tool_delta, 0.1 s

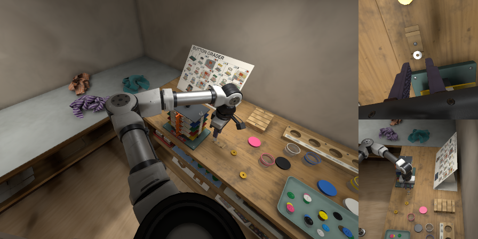R 181 525 400, -1 100 0, -67 0 -75, 25. Base. Head 10 47. Camera 594, 0 73 68, 100 0 0

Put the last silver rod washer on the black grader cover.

R500500503500500501500 E501500
